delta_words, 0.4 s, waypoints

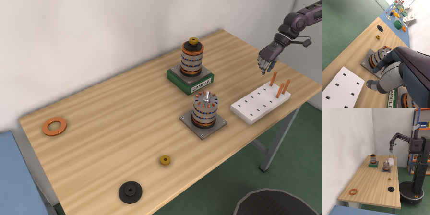R 417 662 840, -1 100 -1, -83 -2 -56, 9, tips 13 24 104, 12 55 106, 6 36 62, -9 34 55, -18 32 50. Base. Camera 891, 0 72 69, 100 0 0

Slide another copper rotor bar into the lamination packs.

R right 108 down 76 away 50 tipaway 1 ccw 2 tipright 1 close 1t500500500i500500500m500500500r500500500l500500500 B500500500
